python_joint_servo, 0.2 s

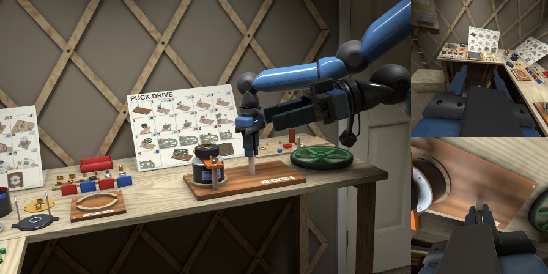R joints -6 45 39 0 -84 30, 672 -156 97, 0 0 -100, -41 -91 0, 18. L joints 25 -17 137 0 -42 0, 482 402 344, 89 41 -20, 42 -91 0, 56. Torso joints 796. Base. Camera 328 1188 531, 34 -90 -26, -94 -33 -7
right.servo_j([-0.100, 0.788, 0.679, 0.001, -1.466, 0.526])
right.gripper.move(0.018)
left.servo_j([0.436, -0.292, 2.389, 0.001, -0.727, -0.004])
left.gripper.move(0.056)
torso.move(0.796)
base.move(0.000, 0.000, 0.000)

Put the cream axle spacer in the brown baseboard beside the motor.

right.servo_j([-0.100, 0.794, 0.666, 0.001, -1.461, 0.526])
right.gripper.move(0.032)
